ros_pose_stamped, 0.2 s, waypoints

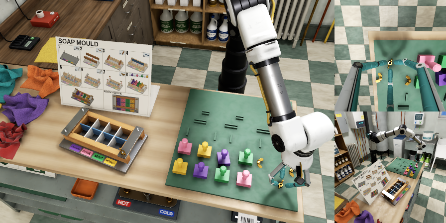R 562 -543 42, 0 0 -100, -100 -3 0, 25, tips 0 -18 199, 17 10 200, -16 10 199. Base. Camera 622 -1063 914, -49 42 -76, 70 71 -6
pose: {position: {x: 0.5624, y: -0.5425, z: 0.0422}, orientation: {x: 0.716, y: -0.698, z: -0.002, w: 0.001}}
gripper: {position: 0.0251}
thumb: {thumb_x: 0.0000, thumb_y: -0.0185, thumb_z: 0.1991}
index: {index_x: 0.0167, index_y: 0.0098, index_z: 0.1997}
middle: {middle_x: -0.0164, middle_y: 0.0096, middle_z: 0.1994}
base: {forward: 0.0000, left: 0.0000, turn_left: 0.000}

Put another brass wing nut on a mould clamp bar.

pose: {position: {x: 0.5633, y: -0.5426, z: 0.0314}, orientation: {x: 0.755, y: -0.656, z: 0.001, w: -0.001}}
gripper: {position: 0.0252}
thumb: {thumb_x: 0.0000, thumb_y: -0.0186, thumb_z: 0.1996}
index: {index_x: 0.0163, index_y: 0.0097, index_z: 0.2001}
middle: {middle_x: -0.0169, middle_y: 0.0096, middle_z: 0.1998}
base: {forward: 0.0001, left: 0.0001, turn_left: 0.000}
